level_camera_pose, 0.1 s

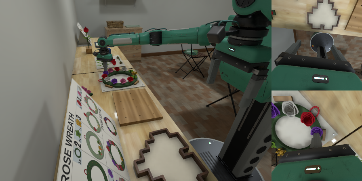R -228 443 1068, -1 100 0, -94 -1 33, 0. L 239 194 338, 0 100 0, -22 0 98, 110. Camera 520, 0 51 86, 100 -1 0
R443611517499600500406499533000 L560549334500600500478500598110

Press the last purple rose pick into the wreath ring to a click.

R443606517500600500406500533040 L559549335500600500478500598110
